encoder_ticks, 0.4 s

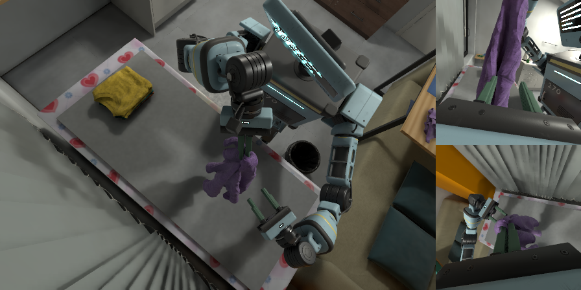R joints 137 16 -60 69 96 -97 41, 511 -36 537, 41 45 -79, 43 -86 -27, 3. L joints 92 25 -45 62 144 -90 -66, 537 89 350, -38 -92 -5, -93 38 0, 47. Torso joints 471. Base. Camera 718 -85 1086, -32 -3 -95, -54 83 16
3604,2231,1368,2830,3142,940,2514,3,3097,2334,1534,2752,3686,1027,1299,47,471,0,0,2048

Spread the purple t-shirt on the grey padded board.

3605,2231,1368,2830,3142,939,2515,5,3089,2318,1533,2774,3673,1056,1307,47,471,0,0,2048
